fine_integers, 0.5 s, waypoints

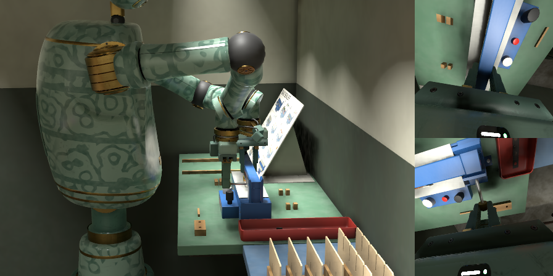R 328 -58 938, -3 0 -100, 0 -100 0, 16. L 411 121 929, 0 0 -100, -100 0 0, 25. Base. Camera 209 -1718 1425, 4 98 -21, 100 -5 -1
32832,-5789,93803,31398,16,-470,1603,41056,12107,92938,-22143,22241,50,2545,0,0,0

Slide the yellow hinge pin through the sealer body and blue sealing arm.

33452,-5807,93785,31397,18,-467,0,40988,12109,92923,-22127,22248,26,4380,-4,1,3
